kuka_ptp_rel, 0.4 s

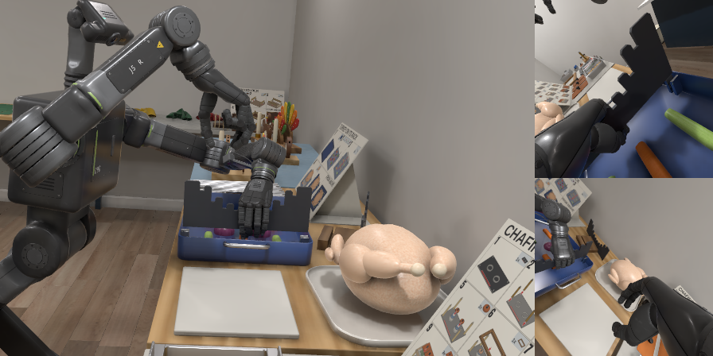R joints 113 67 -64 107 99 -93 19, 421 -293 1182, 0 1 -100, 90 43 0, 32, tips 15 23 124, 24 70 125, 7 70 125, -10 41 66, -22 39 59. L joints 73 29 -66 94 99 -71 -40, 448 4 910, -2 -9 -100, 13 99 -9, 0, tips 13 -54 119, 18 -57 126, 5 -40 117, -12 -45 119, -28 -54 108. Torso joints 253. Base. Camera 574 -1347 1349, -6 98 -21, 99 8 8

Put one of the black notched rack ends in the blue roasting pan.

R: GRIP(32.2)
L: PTP_REL {A1 0.02, A2 -0.36, A3 -0.35, A4 -0.39, A5 -0.27, A6 -0.29, A7 -0.48}
L: SET_middle({middle_x 0.0, middle_y -1.0, middle_z 0.2})
